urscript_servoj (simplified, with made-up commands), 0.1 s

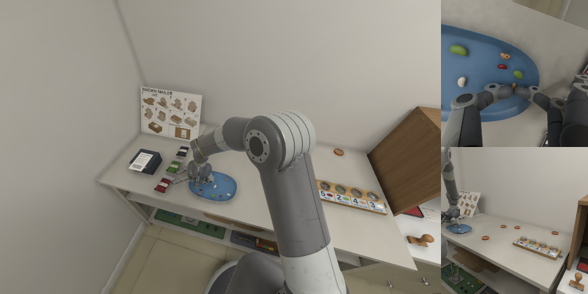R joints -45 41 16 100 -15 42 -63, 348 516 11, -6 15 -99, -39 91 16, 2, tips 0 -15 158, 30 119 162, 0 10 160, -30 118 163. Torso joints 695. Base. Camera 10 196 764, 60 33 -73, 48 -88 0
servoj([-0.7888, 0.7079, 0.2778, 1.7374, -0.2704, 0.7269, -1.1048])
rq_move(252)
set_thumb([0.000, -0.015, 0.158])
set_index([0.030, 0.119, 0.162])
set_middle([0.000, 0.010, 0.160])
set_ring([-0.030, 0.118, 0.163])
set_torso([0.695])
set_base([0.000, 0.000, 0.0000])

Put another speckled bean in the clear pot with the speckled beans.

servoj([-0.7850, 0.6880, 0.2831, 1.7355, -0.2736, 0.7523, -1.1124])
rq_move(254)
set_thumb([0.000, -0.013, 0.156])
set_index([0.030, 0.114, 0.166])
set_middle([0.000, 0.006, 0.158])
set_ring([-0.030, 0.113, 0.166])
set_base([0.000, 0.000, 0.0006])
